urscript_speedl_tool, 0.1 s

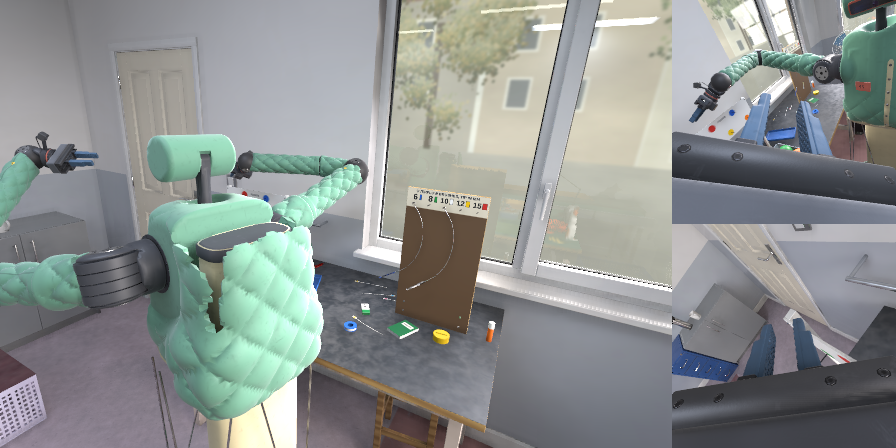R -502 333 1785, -50 45 74, 86 36 36, 21. L -873 201 1279, 100 -1 6, 6 54 -84, 30. Base. Camera 856, 1 30 95, 100 -4 0

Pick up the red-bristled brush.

speedl(in_tool([0.106, 0.207, 0.014, -0.49, -0.22, 0.50]), a=5) # right
rq_move(206) # right
speedl(in_tool([-0.002, -0.003, 0.004, 0.00, 0.00, 0.00]), a=5) # left
rq_move(184) # left
set_base([0.000, 0.001, 0.01])
